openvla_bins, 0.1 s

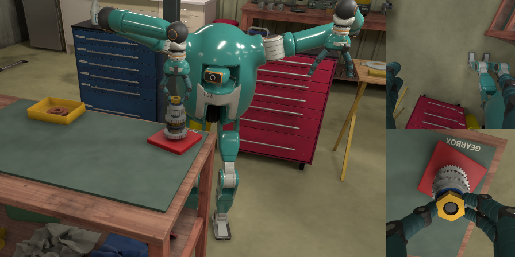R -63 -113 1257, -5 88 47, 100 5 0, 30, tips 0 -24 146, 12 23 147, -12 24 147. L 528 -217 1325, -4 87 48, -100 -3 -2, 126, tips 0 75 145, 12 -74 147, -12 -74 147. Base. Camera 698, 4 -88 -48

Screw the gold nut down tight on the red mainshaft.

129 128 128 128 135 132 30 128 128 128 128 128 128 128 128 128 128 128 128 128 128 128 255 128 128 128 128 128 128 128 128 128 128 128 128
